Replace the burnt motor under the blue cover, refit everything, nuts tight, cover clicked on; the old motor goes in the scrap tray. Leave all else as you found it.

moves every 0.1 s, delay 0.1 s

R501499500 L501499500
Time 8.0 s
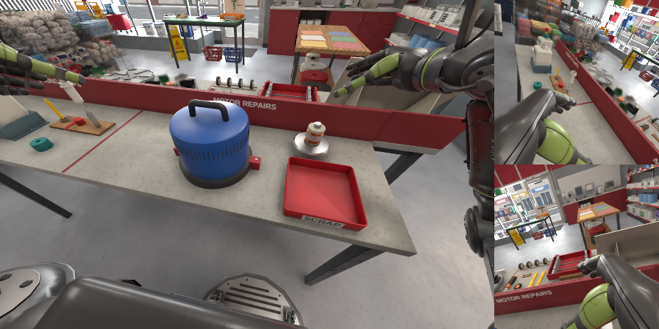C548 R558538348435558550553486584096t515488623i521606624m504606625r487607622l472604602e614574275 L414528328531558575593499462096t515512623i521394624m504394625r487393622l472396602e371537241

R501497500 L501497500
R501492500e500492500 L501491500e500492500
R500484500e500484500 L501483499e500484500
R501476499e500478501 L501476499e500478500
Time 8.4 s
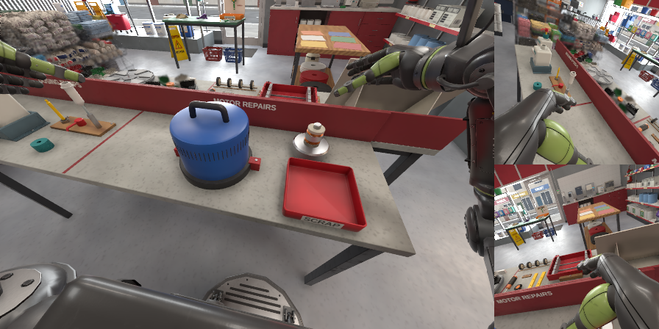C548 R558537349435558550552487584096t515488623i521606624m504606625r487607622l472604602e614575275 L414527328532558575593498462096t515512623i521394624m504394625r487393622l472396602e371538241

R501475499e500477501 L501475500e500478502
R501477500e500478501 L500476500e500478501
R500478500e500478501 L501477500e500478500
R500479500e500480500 L501479500e500480500
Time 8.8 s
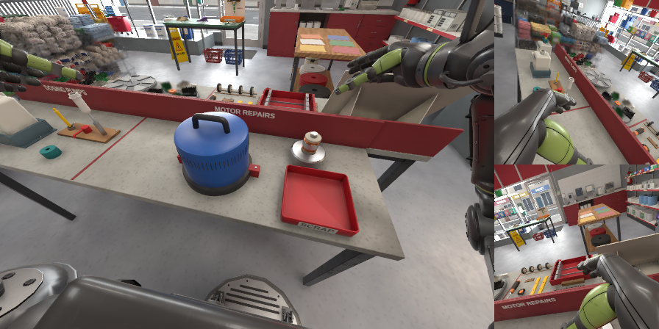C548 R558536348435558550553486584096t515488623i521606624m504606625r487607622l472604602e613574275 L414526328531558575593498463096t515512623i521394624m504394625r487393622l472396602e371538241

R501480499e500480500 L501479500e500481500
R501482499e500482499 L501481499e500482500
R501481499e500482499 L501481499e500481500
R501481500e500482498 L501482499e499481499
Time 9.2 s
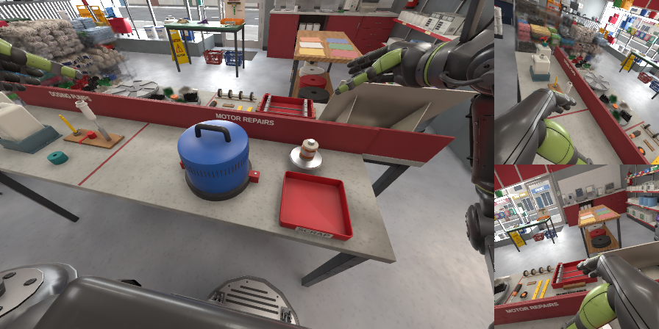C548 R558536348435558550553487584096t515488623i521606624m504606625r487607622l472604602e613574275 L414526328531558575593498462096t515512623i521394624m504394625r487393622l472396602e371537241

R501488500e501487497 L501487500e499485498
hold
L501499499
hold
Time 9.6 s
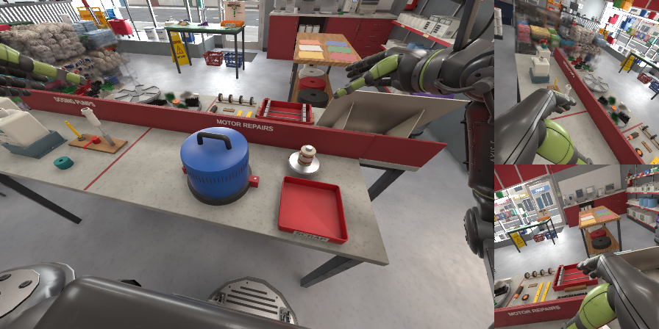C548 R558538348435558550552486584096t515488623i521606624m504606625r487607622l472604602e614574274 L414528328531558575593498462096t515512623i521394624m504394625r487393622l472396602e371537241

hold
hold
B499502500
B497509499
B493520497
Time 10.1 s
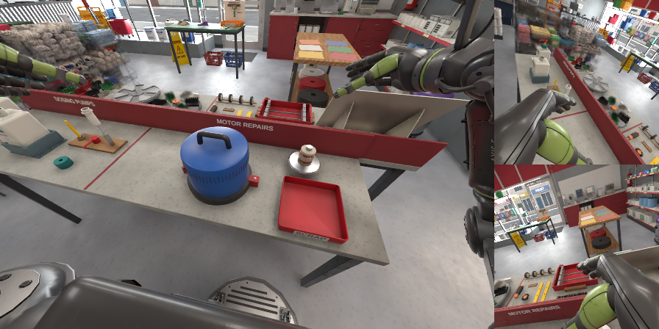C548 R558538348435558550552486584096t515488623i521606624m504606625r487607622l472604602e613574274 L414528328531558575593498462096t515512623i521394624m504394625r487393622l472396602e370537240

B490532495
B486543494
B484551493
B482555492
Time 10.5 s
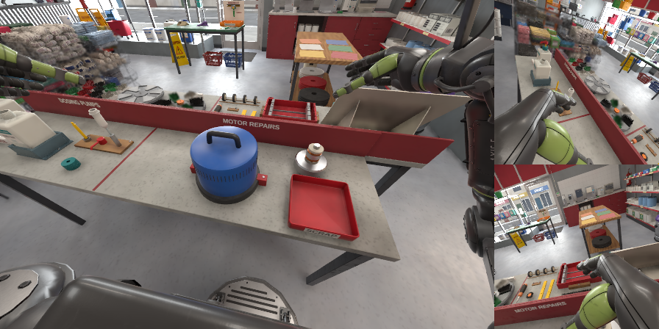C548 R557538348435558550552487584096t515488623i521606624m504606625r487607622l472604602e612574275 L413528328531558575593499463096t515512623i521394624m504394625r487393622l472396602e369537240

B481557491
B482556492
B483552493
B485546493
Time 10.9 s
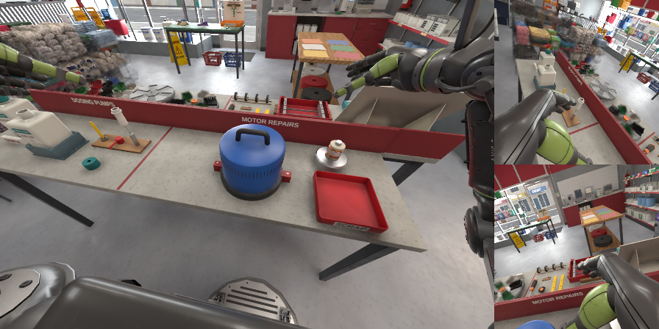C548 R558538348435558550552486584096t515488623i521606624m504606625r487607622l472604602e614574275 L414528328532558575593498462096t515512623i521394624m504394625r487393622l472396602e371537241

B488537494
B492527496
B495515498
hold
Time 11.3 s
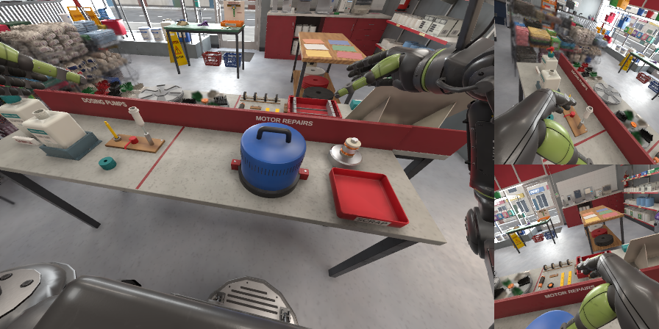C548 R558538348436558550552486584096t515488623i521606624m504606625r487607622l472604602e616575274 L415528328532557575593498462096t515512623i521394624m504394625r487393622l472396602e372537241

hold
hold
hold
hold
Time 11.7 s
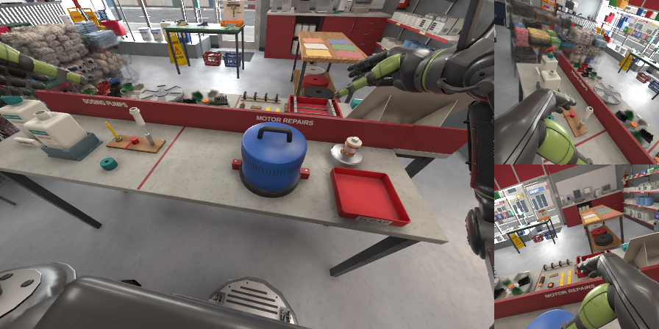C548 R559538348435558550553487584096t515488623i521606624m504606625r487607622l472604602e614575274 L414528328531558575593499462096t515512623i521394624m504394625r487393622l472396602e371537241

hold
hold
hold
hold
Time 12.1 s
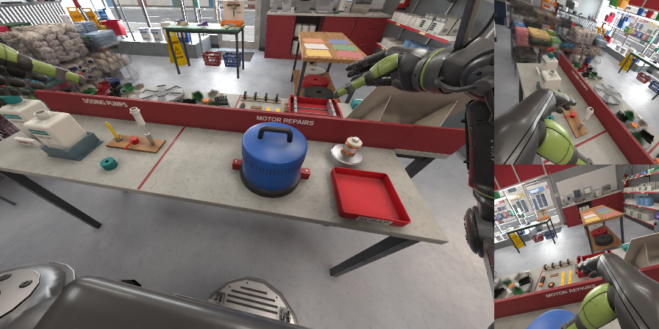C548 R558538348435558550552486584096t515488623i521606624m504606625r487607622l472604602e614574274 L414528328532558575593498462096t515512623i521394624m504394625r487393622l472396602e371537241

hold
R499499499500499501500
R495499498500498503500
R491499496499496505500e502499498
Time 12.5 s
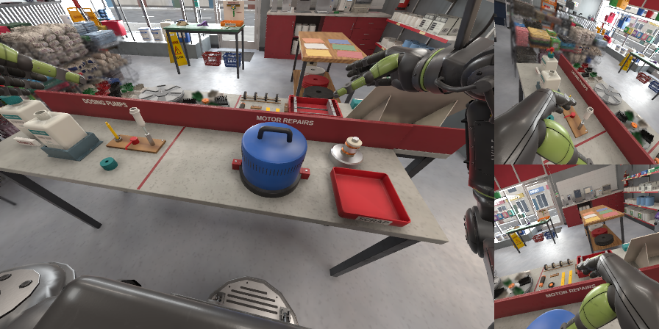C548 R557538348435558549552487584096t515488623i521606624m504606625r487607622l472604602e614574275 L414528328531558575593498462096t515512623i521394624m504394625r487393622l472396602e371537240

R488499494499494506500e504497496
R485497492499493508500e505498495
R482497490498491511500e505499495
R478496488496489514500e505498495
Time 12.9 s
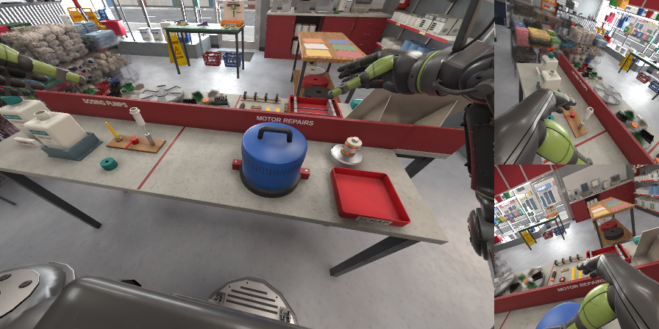C548 R552538346426552543546492588096t515488623i521606624m504606625r487607622l472604602e615574273 L414528328531558575593498462096t515512623i521394624m504394625r487393622l472396602e371537240

R477494485495489517500e505498494
R476491482494488519500e506498493
R476491479492487521500e507498492
R477488478490487524500e507497491
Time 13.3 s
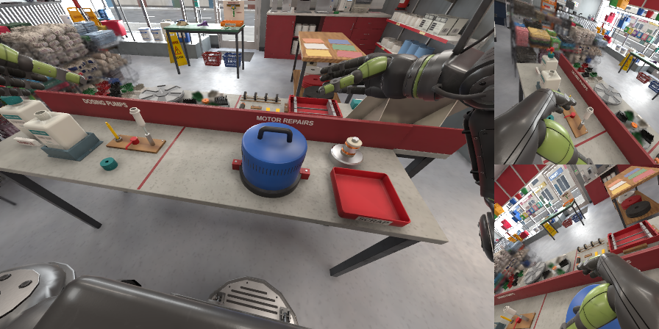C548 R542535341412537529533506594096t515488623i521606624m504606625r487607622l472604602e617573271 L414528328531558575593498462096t515512623i521394624m504394625r487393622l472396602e371537240

R479484476487487526500e508497490
R483481475485486528500e508497490
R488478476482487531500e508497489
R493474479479488533500e508497489
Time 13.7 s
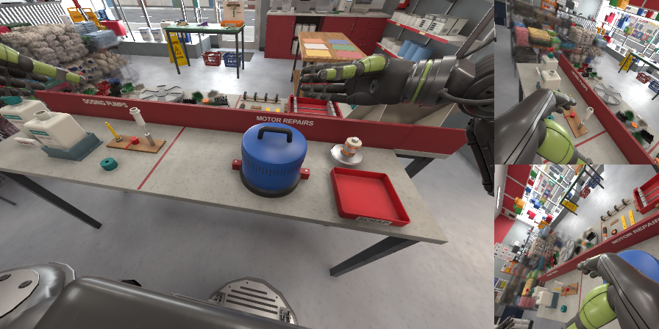C548 R531527328400500504503533594096t515488623i521606624m504606625r487607622l472604602e620572267 L414528328531558575593498462096t515512623i521394624m504394625r487393622l472396602e371537241

R499470482476489536500e508496488
R507467487473489538500e508497487
R515464494471490540500e507497488
R523464501468491542500e506498489
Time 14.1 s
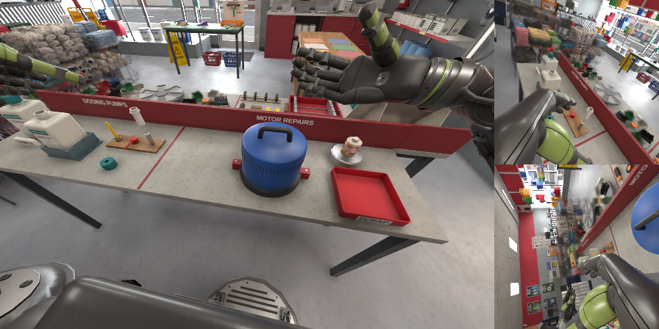C548 R530515321410456496470554579096t515488623i521606624m504606625r487607622l472604602e624570262 L414528328532558575593498462096t515512623i521394624m504394625r487393622l472396602e371537241

R531467508465491545500e506499489
R538471514464491546500e506499489
R543479520463491546500
R546490525462492547500
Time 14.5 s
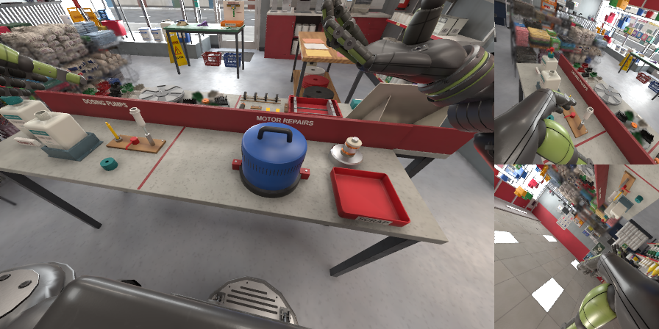C548 R544497325461412526421547539096t515488623i521606624m504606625r487607622l472604602e627569257 L414528328531558575593498462096t515512623i521394624m504394625r487393622l472396602e371537241

R546502528462493547500
R545513528462493546500
R542523527463494546500
R538533525463497545500
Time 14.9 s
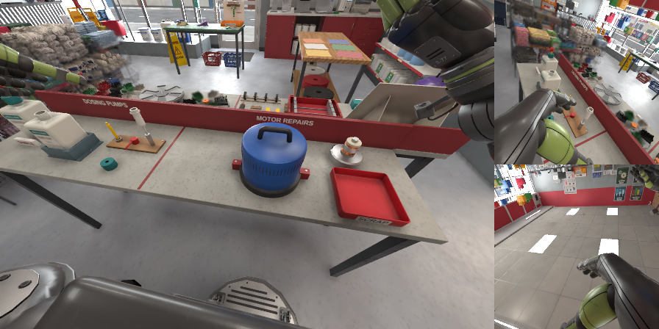C548 R566498338513432572401497515096t515488623i521606624m504606625r487607622l472604602e629568252 L414528328531558575593498462096t515512623i521394624m504394625r487393622l472396602e371538241

R533541520464498543500
R528546514465500542500
R523550509466502540500
R517551502468503537500
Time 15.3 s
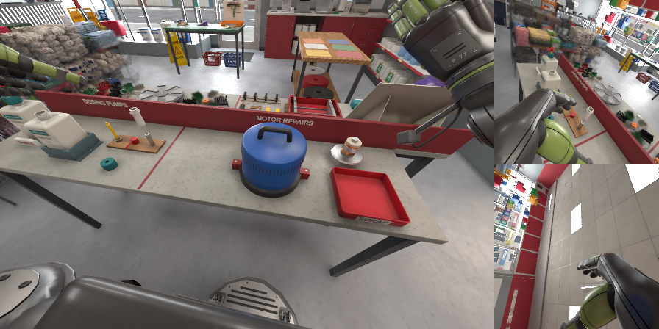C548 R582517348535496594420447528096t515488623i521606624m504606625r487607622l472604602e630567248 L414528328531558575593498462096t515512623i521394624m504394625r487393622l472396602e371538241

R512551496469504534500
R508548491471505531500
R505545488473507527500
R502541485474507524500
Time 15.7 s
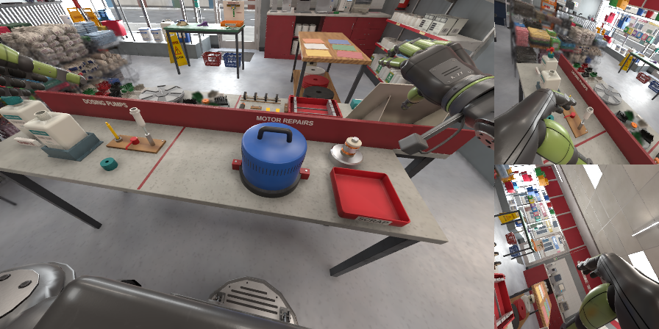C548 R587542347527554580455434560096t515488623i521606624m504606625r487607622l472604602e631567245 L414528328531558575593498462096t515512623i521394624m504394625r487393622l472396602e370538241

R500537482476507521500
R500531481479507518500
R499526482482506514500
R499521484484505512500
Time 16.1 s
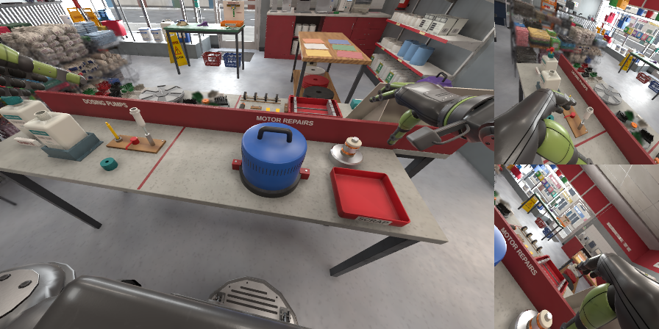C548 R587558340513582556480447582096t515488623i521606624m504606625r487607622l472604602e632567243 L414528328531558575593498462096t515512623i521394624m504394625r487393622l472396602e370538241

R499517486487505509500
R499512488490504507500e502496496
R499508491493503505500
R500504495496502503500
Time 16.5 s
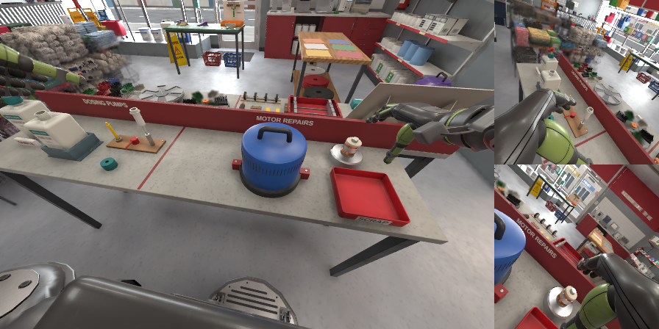C548 R586567332502593536494464593096t515488623i521606624m504606625r487607622l472604602e632566242 L414528328531558575593499462096t515512623i521394624m504394625r487393622l472396602e370538241

R500501498498500501500
R500500500
hold
hold
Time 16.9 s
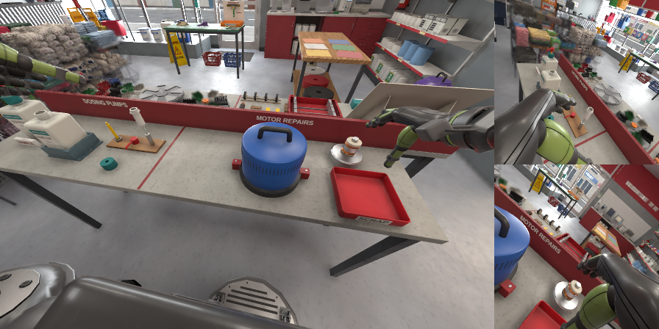C548 R585569330499595531497469595096t515488623i521606624m504606625r487607622l472604602e633565242 L414528328531558575593498462096t515512623i521394624m504394625r487393622l472396602e370537241

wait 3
R501499500
hold
hold
R500499500
hold
hold
L500500502
L501502504499502500500
L502504508499503500500e498508510
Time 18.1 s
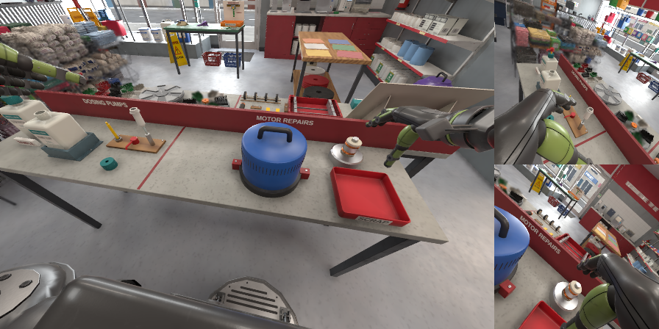C548 R586569330499595531497469595096t515488623i521606624m504606625r487607622l472604602e633565242 L414528328531558575593499462096t515512623i521394624m504394625r487393622l472396602e370537241

L503505512499505499500e498513517
L505507516498506499500e498515522
L507509518497507500500e499516525
L510512521497509501500e500520530
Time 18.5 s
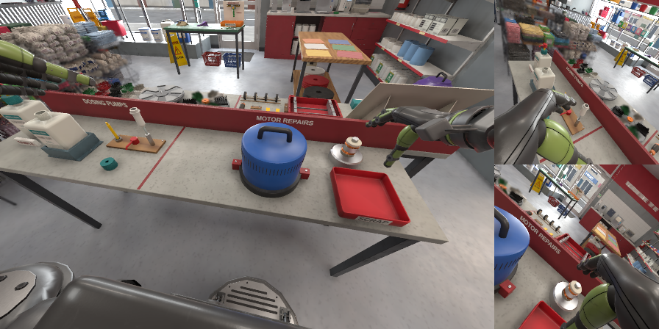C548 R585569330499595531497469595096t515488623i521606624m504606625r487607622l472604602e633565242 L415531333537559572590497456096t515512623i521394624m504394625r487393622l472396602e370542247

L514513524497510502500
L520514527497511502500
L525516529496513503500e510521542
Re500499500 L531516530496515505500e514520545
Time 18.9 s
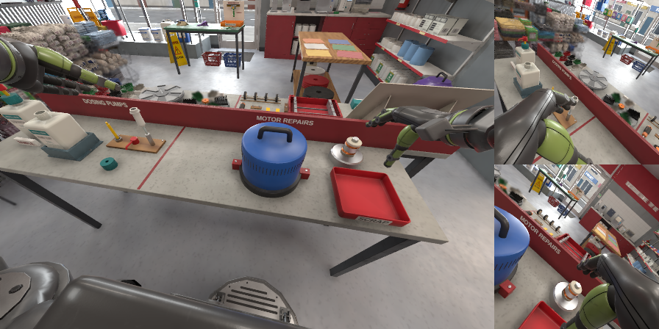C548 R586569330499595531497469595096t515488623i521606624m504606625r487607622l472604602e633565242 L421537343546563562582496444096t515512623i521394624m504394625r487393622l472396602e371551262

L538516530497516506500e519517547
L545516529498516508500e524516549
L551515526498517509500e528513548
L556514523499518511500e532509546
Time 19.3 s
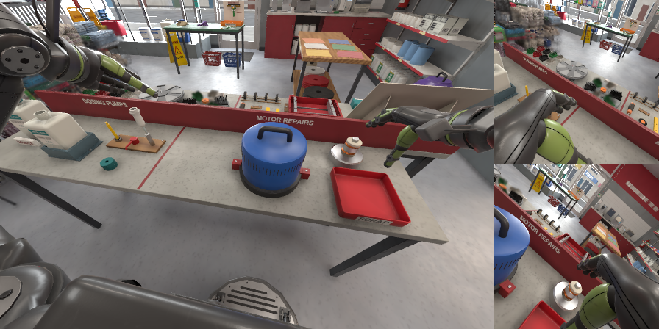C548 R586569330499595531497469595096t515488623i521606624m504606625r487607622l472604602e633565241 L437545356552571547567499426096t515512623i521394624m504394625r487393622l472396602e379559282

L561512520500519513500e538506546
L564511515501519514500e540502542
L565509510502519514500
L566507505503519515500
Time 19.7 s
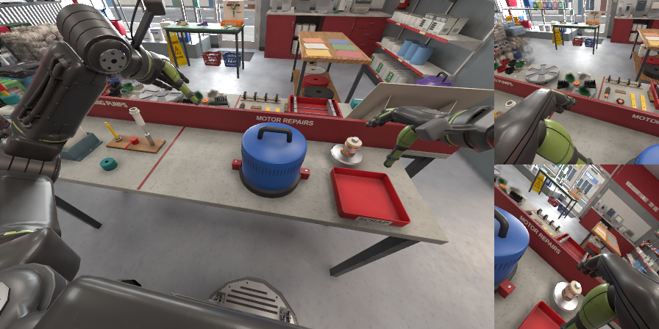C548 R585569330499595531497469595096t515488623i521606624m504606625r487607622l472604602e632565241 L459551364550580533546507412096t515512623i521394624m504394625r487393622l472396602e394561302

L564505501505518516500
L561505497506517517500
L558504493506515516500
L553502491506514515500
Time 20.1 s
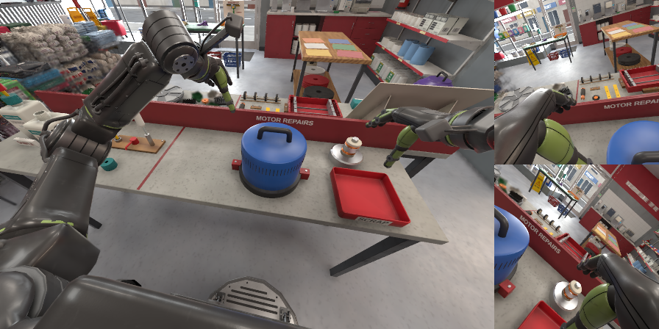C548 R585569330499595531497469595096t515488623i521606624m504606625r487607622l472604602e632565241 L487555366537590524517519403096t515512623i521394624m504394625r487393622l472396602e414559315

L547502490507513514500
L541502489507512513500
L535501489506510511500
L528500490505508509500
